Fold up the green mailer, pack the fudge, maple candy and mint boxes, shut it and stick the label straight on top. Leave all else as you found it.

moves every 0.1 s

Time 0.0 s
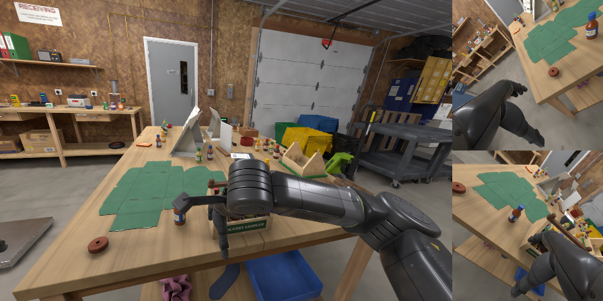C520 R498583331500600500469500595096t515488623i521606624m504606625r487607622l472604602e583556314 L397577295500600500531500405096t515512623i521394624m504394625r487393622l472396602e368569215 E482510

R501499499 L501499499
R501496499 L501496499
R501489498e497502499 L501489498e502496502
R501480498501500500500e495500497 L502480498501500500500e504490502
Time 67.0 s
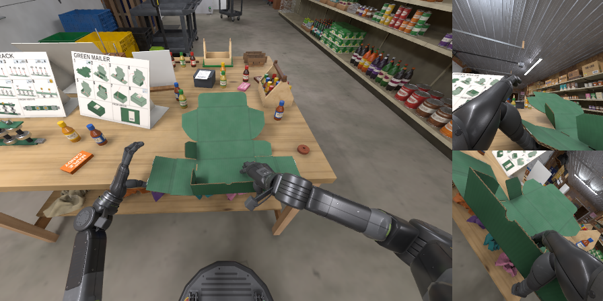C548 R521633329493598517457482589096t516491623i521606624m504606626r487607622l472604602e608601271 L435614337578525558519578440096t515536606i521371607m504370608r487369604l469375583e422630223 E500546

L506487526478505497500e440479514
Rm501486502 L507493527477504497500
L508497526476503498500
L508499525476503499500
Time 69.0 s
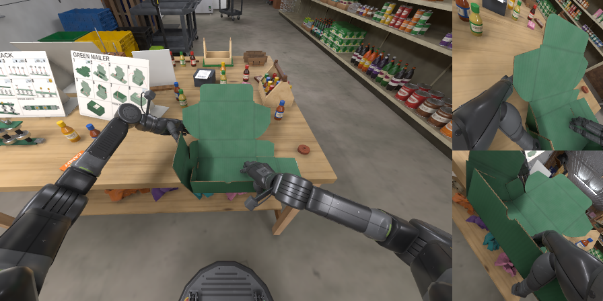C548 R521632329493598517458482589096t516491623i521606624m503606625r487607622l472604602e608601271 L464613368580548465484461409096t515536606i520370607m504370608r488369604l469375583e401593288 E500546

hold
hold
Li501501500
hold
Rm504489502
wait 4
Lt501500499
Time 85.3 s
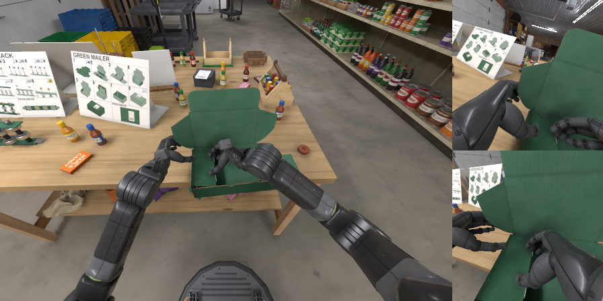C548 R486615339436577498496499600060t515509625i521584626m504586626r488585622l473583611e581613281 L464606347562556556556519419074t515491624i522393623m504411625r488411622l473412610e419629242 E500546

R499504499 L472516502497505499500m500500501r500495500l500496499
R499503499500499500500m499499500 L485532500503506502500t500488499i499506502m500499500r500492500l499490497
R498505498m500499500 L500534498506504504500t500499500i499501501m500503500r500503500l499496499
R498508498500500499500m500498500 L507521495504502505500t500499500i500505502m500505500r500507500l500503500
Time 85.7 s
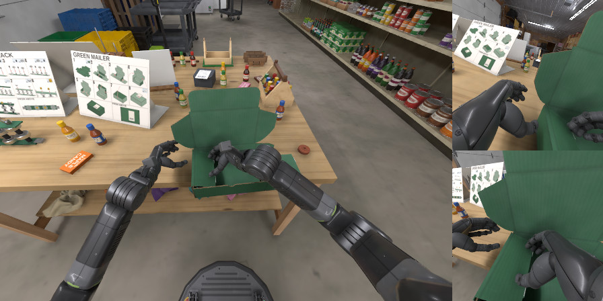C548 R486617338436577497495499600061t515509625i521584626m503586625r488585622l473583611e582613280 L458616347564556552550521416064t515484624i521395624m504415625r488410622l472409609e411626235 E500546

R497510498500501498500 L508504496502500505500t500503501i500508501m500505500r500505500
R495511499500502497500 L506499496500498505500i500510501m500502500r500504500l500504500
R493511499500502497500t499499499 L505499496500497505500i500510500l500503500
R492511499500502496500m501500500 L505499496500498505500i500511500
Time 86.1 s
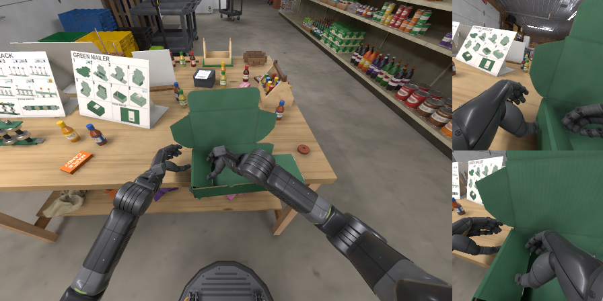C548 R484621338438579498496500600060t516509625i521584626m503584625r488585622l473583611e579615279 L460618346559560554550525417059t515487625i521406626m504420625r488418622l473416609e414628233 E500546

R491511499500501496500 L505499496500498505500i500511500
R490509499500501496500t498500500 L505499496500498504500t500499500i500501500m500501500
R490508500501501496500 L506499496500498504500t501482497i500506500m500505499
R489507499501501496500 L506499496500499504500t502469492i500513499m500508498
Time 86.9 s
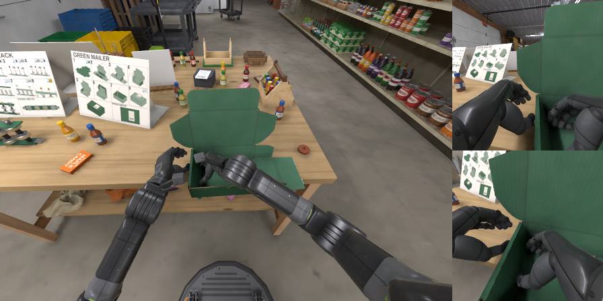C548 R477626337446584500499500600060t513509624i520584626m504584625r488585622l473584611e570616281 L463616342541568560544543421040t513477623i521422626m504421625r488419622l473417609e420630231 E500546

R492496499500500499500 L510493495508505522500t503526501i500498500e491497504
R490496499t504502501i502501500 L511493497507507522500t506520500
R489496499501500500500t506502501 L513494500505508522500t509515500
R489496499500500499500t508503501i503502501 L516495502502509522500t512510500
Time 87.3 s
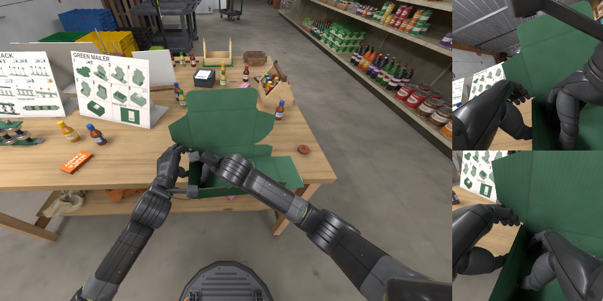C548 R475625337448585500499500600061t509507624i520583625m504584625r488585622l473584611e567616283 L465614341524573564520561424061t506496624i521420626m504419625r488419622l473417609e415628235 E500546

R491496499t509504501 L516497502499508517500t515506500
Rt510504501 L512499501t517502500
R496498500t510504500i502502500 L507500500499501501500t518498501
Rt511503500i502502500 Lt519496501
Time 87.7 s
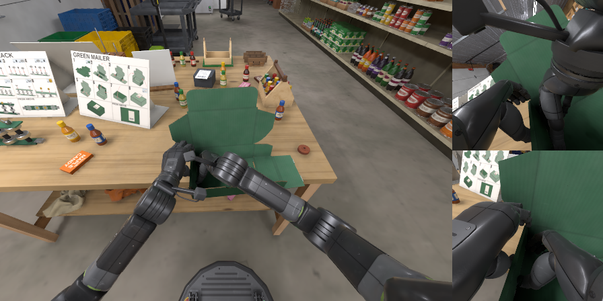C548 R474625337450586500499500600060t511509624i521584625m504584625r488585622l473584611e566615284 L468613342515576563504563422063t507497623i521420626m504419625r488419622l473417609e413627241 E500546

Rt512503500i502502500 Lt520494501
Rt512503500 L505499499500500498500t521493500
Rt512503500 Lt520493500
Lt520493500
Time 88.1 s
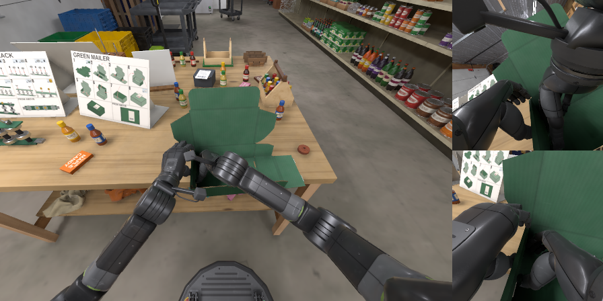C548 R474625337449586500499500600060t513510624i521586625m504584625r488585622l473584611e566615284 L468613342515577563504563422058t511492624i521420626m504419625r488419622l473417609e412627241 E500546

Rt512502500 Lt520493500
L506499499t520492500
Rt513500501i501498501 L506500499500501497500t521492500
L507502499500502497500t521492499
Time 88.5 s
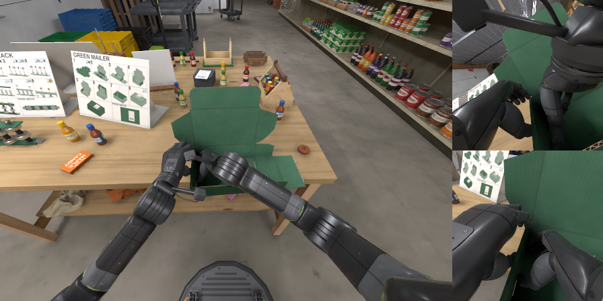C548 R474625337449586500499500600059t513512624i521587625m504584625r488585622l473584611e566615284 L468614342515577563503563422055t512489624i521420626m504419625r488419622l473417609e412627241 E500546

R495500498500499501500i501496500 L507506500
R495501497t513498500l500499500 L507508500t521493499
R494500497500499501500t514498500i502495500l499503499 L507510500t521494499
R494499497500499501500t514497500 L507510500t521495499
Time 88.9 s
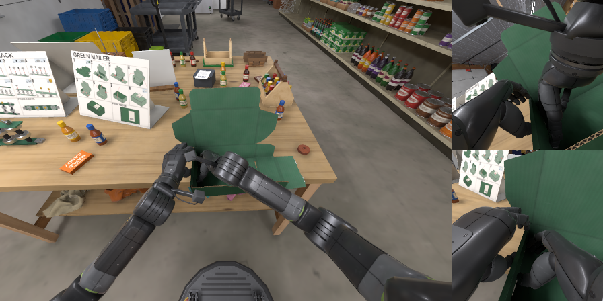C548 R474626338450587500499500600059t514512624i520587625m504584625r488585622l474582611e566615284 L468616342517576562502563422050t514485624i521420626m504419625r488419622l473417609e411626239 E500546

R493499497i502494500l499505498 L507512500t521497499
R493500497500498501500t514496500i502493500 L507513501t521499499
Rt515495500 L507512501t521501500
Ri502492500 Lt522504500i499503500
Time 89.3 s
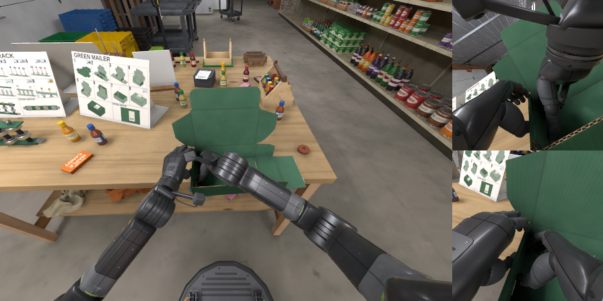C548 R474626338451587500498499600059t514512624i520587625m504584625r488585622l473583611e566615285 L468618341517576563502564423047t514479623i522416625m504419625r488419622l473417609e411627238 E500546

Lt522506500i499505500
Rt514494500i503492500 L507509503498500498500t522508500
R494500496t514494499i503492500 L507509503498502498500t522509500i499506500
R495500496t514493499 L506509502498504498500t522510500i499507500
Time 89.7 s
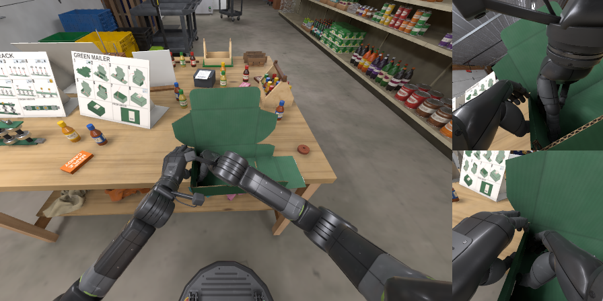C548 R475626338451587500498499600058t515512624i521586625m504584625r488585622l473583611e566615285 L468618342517576563501564423047t515480624i521417625m504419625r488419622l473417609e410626238 E500546

R495499496t514493499i502492500 L505510502498505498500t522511500
R495499497 L505510501498505498500t521511500i500507500
R496499497t513492500 L505510501498505498500t520512499i500508500
R497499496t512492500 L505510501498505498500t519512499
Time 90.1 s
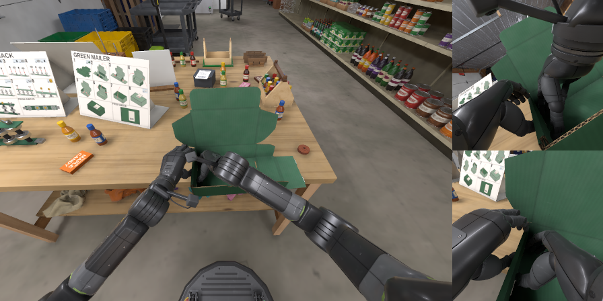C548 R475626338451587500498499600057t517511624i522582625m504584625r488585622l473583611e567615284 L467618342522575562496564424050t518483624i521417625m504419625r488419622l473417609e405623239 E500546

R498498496 L505509500497506498500t517512499
R499498497t511492500i501498500 L505509500497506498500t515510499i500509500
R502494498i500499500 L503507500497508499500t513508499
R505489499t509496500i500501500e505495505 L502505500497509499500t500496500i500505500m500502500r500505500l500504500
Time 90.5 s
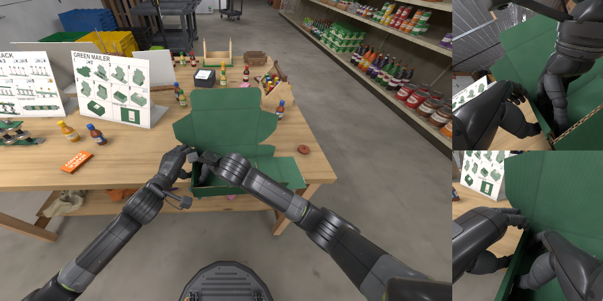C548 R476626337451587499497499600061t518505624i522579625m504584625r488585622l473583611e568615284 L467618342528575560489565425059t522492624i521418625m504419625r488419622l473417609e399620240 E500546

R508477501500500499500i500502500 L502505500497507499500t495490500l500505500
R510468502499501497500t505500500i499504500 L503505500497503499500t493489500i500504500
R511461502500501496500t503502500i499504500
R511464501500500495500t494504500 Lt497503500i501504500m500498500r500496500l500496500
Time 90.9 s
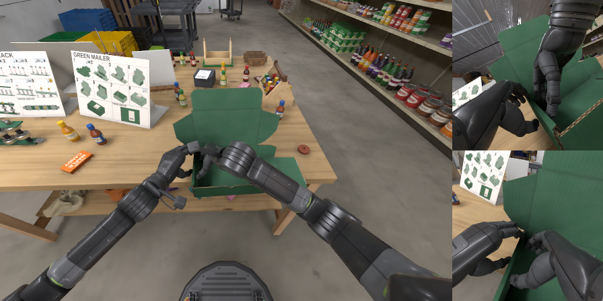C548 R479615338453588500498499600065t525504624i521583625m504584625r488585622l473583611e568610289 L468618341532575558486564425049t517482624i520416625m504421625r488424622l473421609e395617241 E500546

R508476501t491505500 Li501505500
Rt491504500 Li501506500
Li500507500
Li500508500
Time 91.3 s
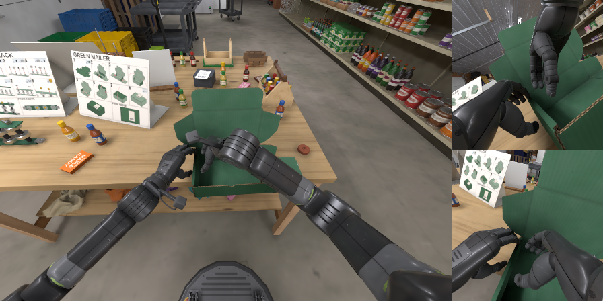C548 R481609338456590499497499600060t516508625i521584625m504584625r488585622l473584611e568607292 L468618341532575557486564424054t515487624i521415625m504419625r488420622l473417609e395617241 E500546

R501499500t499501500 Li500509500
R498498502500498498500 L499498500t500504500i500505500m500496500r500495500l500496500
R494496506500495494500 L495488499
R490494509501492490500 L487482497e480482505
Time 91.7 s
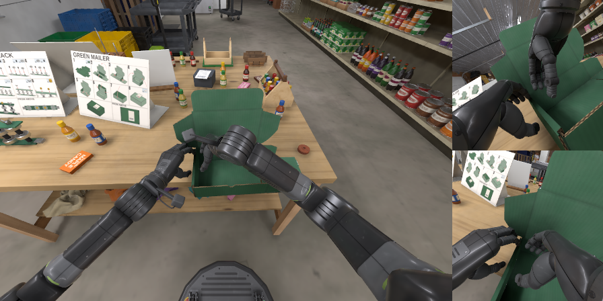C548 R479608339461592498493500600060t515509624i521584625m504584625r488585622l473584611e566606294 L466615341532576557486563424057t515490624i521420625m504416625r488415622l473413609e394616241 E500546

R488492509501490489500 L479482494i499500500
R486493508502490490500 L473489491i500497500
R482495506501491491500 L472494489i500496500
R482500504501494493500 L478495491
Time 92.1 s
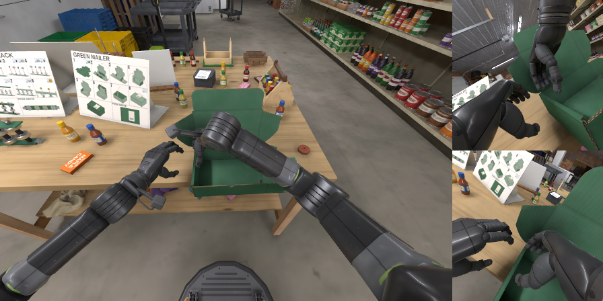C548 R473607342474597495480500598060t515509624i521584625m504584625r488585622l473584611e560598300 L456612337532576556486563423059t515491624i521417625m504416625r488415622l473413609e384607238 E500546

R486507502
R493513501
R498513500 L502499500
R500512499
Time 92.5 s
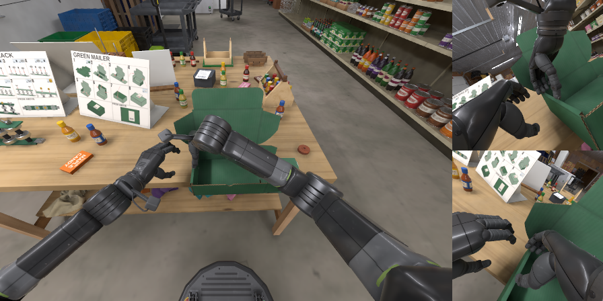C548 R470610343476597496479499598060t515509624i521584625m504584625r488585622l473584611e556598301 L455611337532576556486563423060t515491624i521416625m504416625r488415622l473413609e381604236 E500546

R501514499
R501515499m499501501
hold
R501513499m499501502
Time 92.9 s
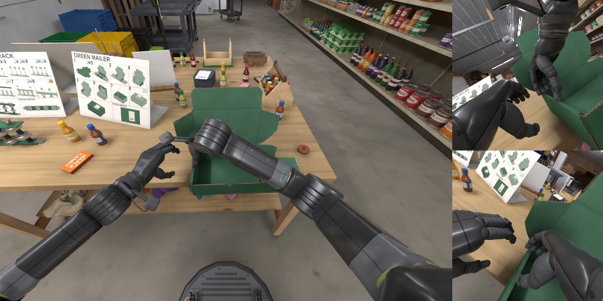C548 R470611343475597497479497598060t515509624i521584625m505584624r488585622l473584611e556599300 L454611337532576556486563424060t515491624i521416625m504416625r488415622l473413609e381604236 E500546

hold
R501510499m499502503
R501504499e501498502
R501496499m498502504
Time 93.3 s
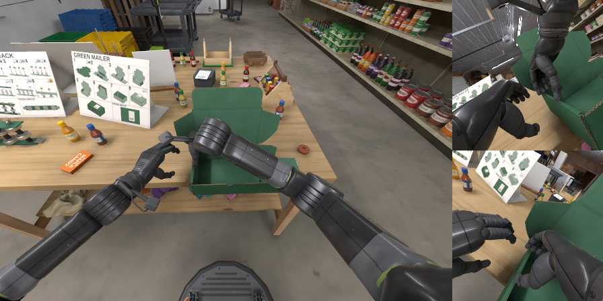C548 R470610343476597497479498598059t515509624i521584625m504584625r488585622l473584611e556599301 L454611337532576556486563423060t515491624i521416625m504416625r488415622l473413609e381604236 E500546

R501485499
R501482499498499500500
R501486499m501500499
Rm501499498
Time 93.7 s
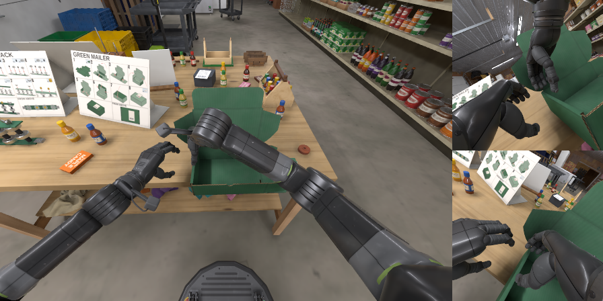C548 R471606342476597495478500598060t515509624i521584625m503585627r488585622l473584611e556596302 L455611337532576556486563423060t515491624i521416625m504416625r488415622l473413609e381604236 E500546

Rm501499498
Rl499503499
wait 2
L501499499
R502499500
hold
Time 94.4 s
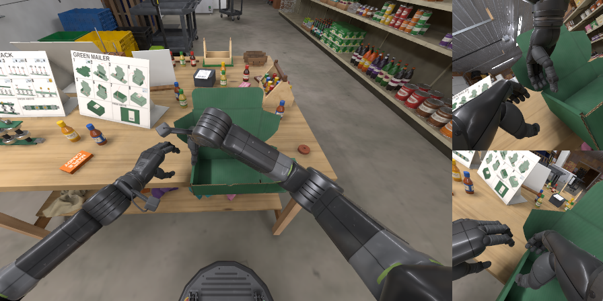C548 R471605342476597495478500598060t515509624i521584625m504585625r488585622l473583611e556596302 L455611337532576556486563423060t515491624i521416625m504416625r488415622l473413609e381604236 E500546

L501499499
hold
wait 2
Re493508494
Re486516488
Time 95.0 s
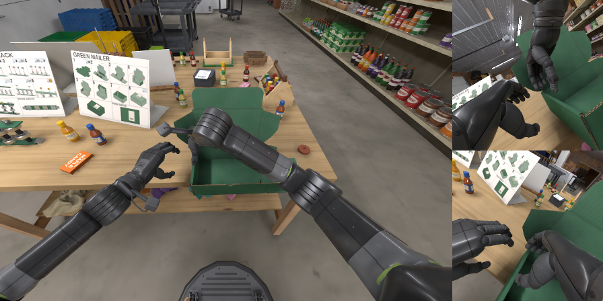C548 R471606342476597495478500598060t515509624i521584625m504585625r488585622l473583611e555597302 L455611336532576556486563423060t515491624i521416625m504416625r488415622l473413609e381604236 E500546

Re481521485
Re485516488
hold
hold
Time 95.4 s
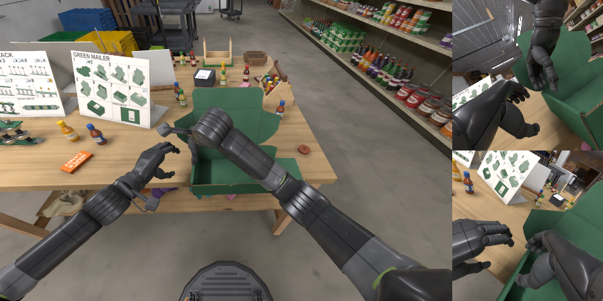C548 R471605342476597495478500598060t515509624i521584625m504585625r488585622l473583611e550602297 L455611336532576556486563423060t515491624i521416625m504416625r488415622l473413609e381604236 E500546

hold
R520498497500503502500t500497500i500503500m500503500r500503500l500505499e524496504 L505484497494503501500
R539496494500506504500t500492500i500509500m500508500r500508500l500510497e549491506 L509470495488506503500
R552495493500508505500t500486500i500514500m500513500r500513500l499514495e562487505 L513471494481509505500
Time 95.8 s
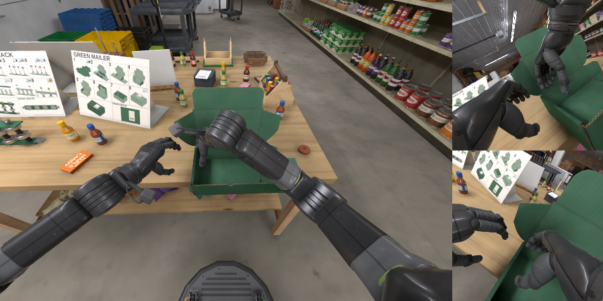C548 R480605341473596496483499599071t515504625i521590626m504590625r488590622l473590609e559601298 L457604335533582547480554418060t515491624i521416625m504416625r488415622l473413609e377598242 E500546

R552495492499508505500t500484499i500516499m500516500r500516500l499515494e554493496 L516484495475511505500
R551495492499508505500t500488499m500512500r500512500e546500488 L517491495473513505500
R549495491499507505500l499507496 L518493495473514505500
R549497491499505505500i500502500 L522495496475516506500
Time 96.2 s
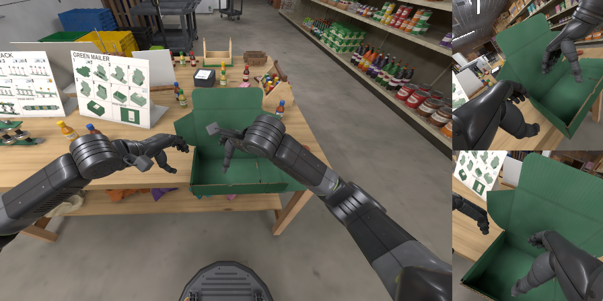C548 R499603338466594499494499600096t515489624i521603625m504604625r487605622l472601604e579601294 L463602332531595509462521410060t515491624i521416625m504415625r488415622l473413609e376587261 E500546

R550498491500503506500 L526496499479519508500
R551500491500502508500 L532498504489523509500
R551502491501501508500e546507457 L537501509498526510500
R549502491501500508500e545504454 L538504512505527509500
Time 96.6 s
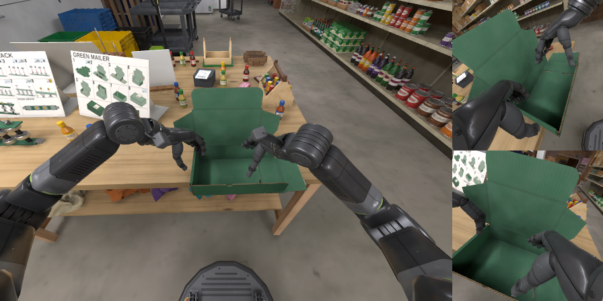C548 R518603335457590501496498600096t515489624i521604625m504604625r487605622l473600605e597603280 L475602333517598488434503425060t515491624i521416625m504415625r488415622l473413609e387586280 E500546

R549502491502499508500 L538505513508527509500
R550501491501499509500 L537507513510527508500
R549503490501500509500 L537510513510526508500
R544509491501500508500 L528523510508520506500
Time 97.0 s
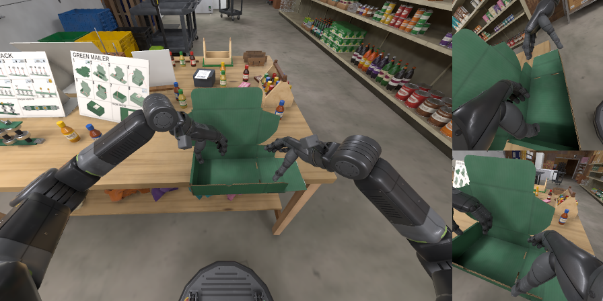C548 R537604331446584502496496600096t515489624i521604625m504604625r488605622l473600605e615600260 L489606339503600496411501454060t515491624i521416625m504415625r488415622l473413609e401586293 E500546

R538518491501500506500 L519538507506514504500
R526531493 L508550503503507502500
R513538494 L502551500
R504528497500500500500 L498535499
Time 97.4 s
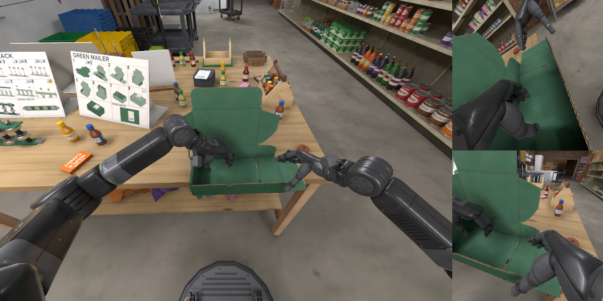C548 R547617329443582502496495600096t515489624i521604625m504604625r488605622l473600605e622596244 L492625341500600499407499462060t515491624i521416625m504415625r488415622l473413609e406593293 E500546

R501511499
hold
hold
R499499499
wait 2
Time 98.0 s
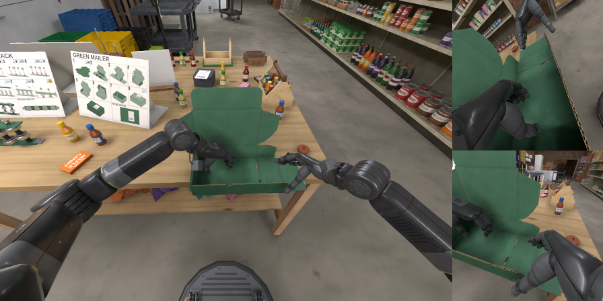C548 R547618329443582502496495600096t515489624i521604625m504604625r488605622l473600605e622597242 L492626341500600500407500462060t515491624i521416625m504415625r488415622l473413609e406594292 E500546

R497499499 L498499500
hold
hold
hold
L499508500
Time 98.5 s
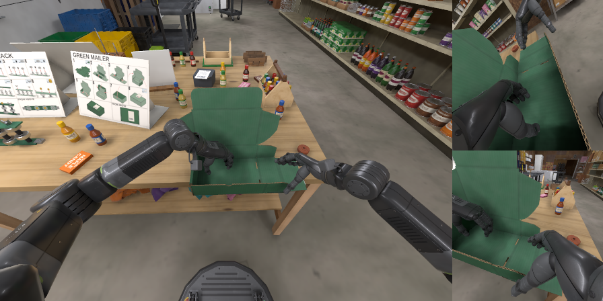C548 R546618329443582502496495600096t515489624i521604625m504604625r488605622l473600605e622597242 L492626341500600500407500462060t515491624i521416625m504415625r488415622l473413609e406594291 E500546

R498499502 L499516500
R494504512 L499515500
R490508524
R482509528 Li500499500
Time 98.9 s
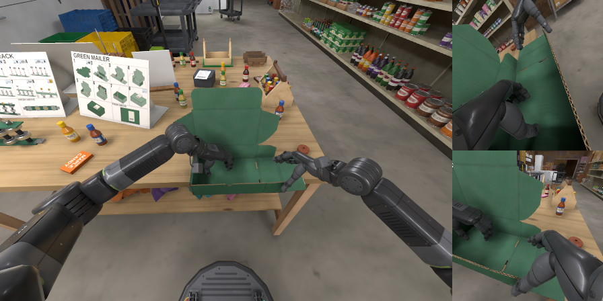C548 R545620334443582502496495600096t515489623i521604625m504604625r488605622l473600605e619600247 L492630342500600500407500462060t515491624i521417625m504416625r488415622l473413609e406596291 E500546

R474506524
R467502514 Li500498500
R463500507 L498505499500500500500
R462499502 Lt500499500m500499501
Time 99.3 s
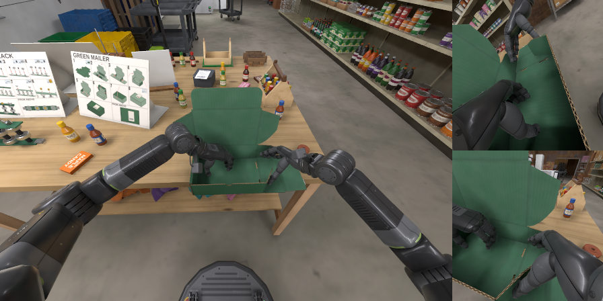C548 R533621340443582502496495600096t512488623i521604625m504604625r488605622l473600605e609608256 L492630342500600500407500462060t515491624i521417625m504416625r488415622l473413609e406596291 E500546

R466499500t504502501
R495500500t506502501
R528500500t506501501 Li499498501m500498501
R553500502t504499500 Li500500501
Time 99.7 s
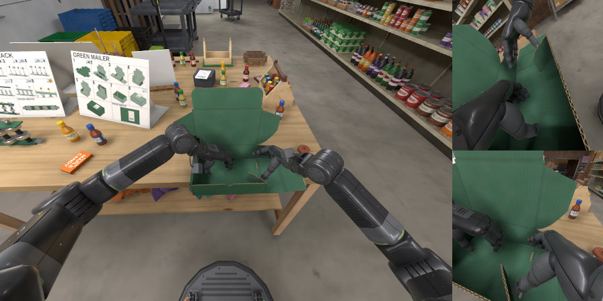C548 R531621340443582502496495600096t516491624i521604625m504604625r488605622l473600605e608609258 L492630341501600500407501462061t515491624i521415625m504416625r488415622l473413609e407596291 E500546

R557499502t501499500 Li500501500
R556499503t499499500
R551499505t498499500 Lt499499500
R532499512 Li500501500
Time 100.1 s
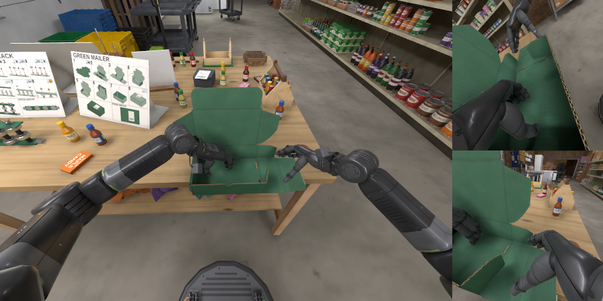C548 R552621342443582502496495600096t516490624i521604625m504604625r488605622l473600605e620598249 L492630342501600501407501462061t515491624i521415625m504416625r488415622l473413609e406596291 E500546

R512499521
R499499526 Lt499498501
R495500525 Lm499497501
R488499516
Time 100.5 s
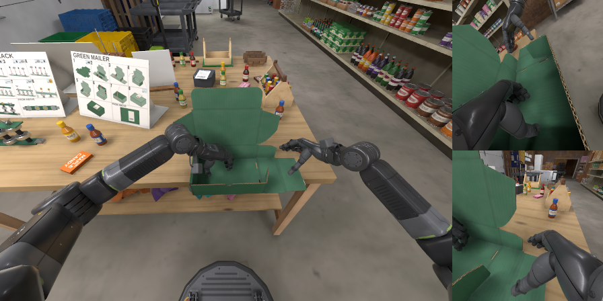C548 R555621350442582502496495600096t515489623i521604625m504604625r488605622l472600605e617599256 L492630341500600501407500462060t515491625i521416626m504416625r488415622l473413609e406596291 E500546

R478499506
R472499499 L498506500t500500499m500499500
R473500495 Lt500495500i500503500m500501500
R481499487 Lt501489499i500506500m500503500
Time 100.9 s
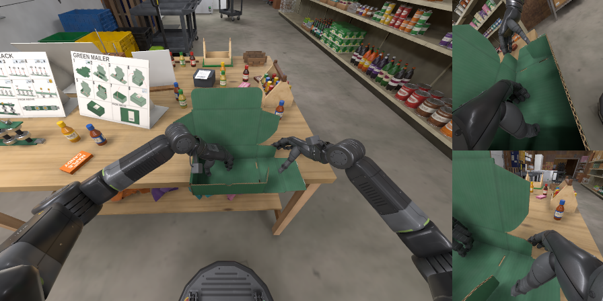C548 R546621351443582502496495600096t515489623i521604625m504604625r488605622l472600605e613603260 L492630342500600501407500462060t515491624i521416625m504416625r488415622l473413609e406596291 E500546

R488499478
R488499475 Lt500491500i500504500m500502500
R481500477 Lt500496500i500502500m500500499
R472500485 Lt500499500i500501500m500499500
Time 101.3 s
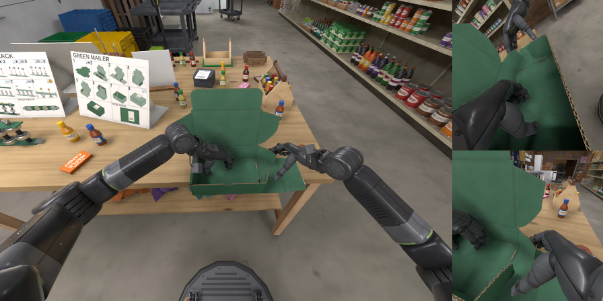C548 R541621343443582503497494600096t515489623i521605624m504604625r488605622l472600605e613604255 L492630342500600500407500462054t515487624i521418626m504418625r488415622l473413609e406596291 E500546

R464500492i500498501 Li500499500
R461499497 Lt500501500
R460499498 Lm500499500
R460499498 Lt500502500
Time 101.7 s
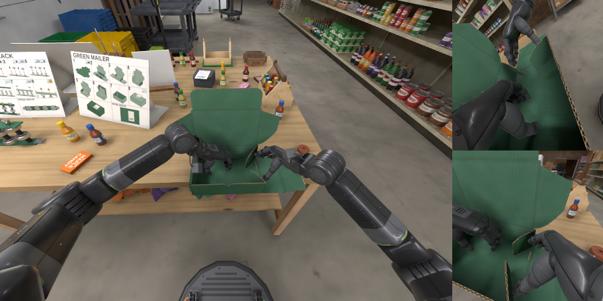C548 R528621340443582502497495600096t513490623i519603625m504604625r488605622l472600605e606610259 L492630342500600500407500462055t515487624i521418625m504417625r488415622l473413609e406596291 E500546

R462499499i502500500
R475499500t503499500i502501500 Li500498500
hold
Ri500501500
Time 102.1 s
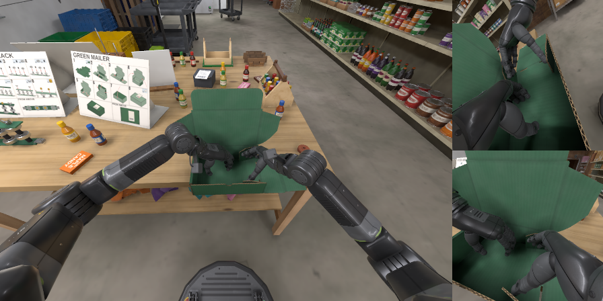C548 R518621340443582502496495600096t515490624i522603625m504604626r488605622l472600604e599614263 L492630342500600500407501462055t515487624i521418625m504416625r488415622l473413609e406596291 E500546

Lt500503500
hold
Rt501498499
Rm501501499
hold
